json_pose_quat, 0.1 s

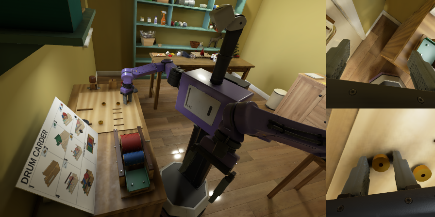R 256 -512 26, 0 0 -100, 96 29 0, 39. L 489 270 295, 50 1 -87, 3 -100 0, 94. Base. Camera 754 355 698, -58 -57 -58, -76 64 13
{"right": {"position": [0.256, -0.512, 0.026], "rotation": [0.000, 0.596, 0.803, 0.000], "gripper": 0.039}, "left": {"position": [0.489, 0.270, 0.295], "rotation": [0.003, -0.966, -0.015, -0.258], "gripper": 0.094}, "base": [0.000, 0.000, 0.000]}

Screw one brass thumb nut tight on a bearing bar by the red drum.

{"right": {"gripper": 0.017}}
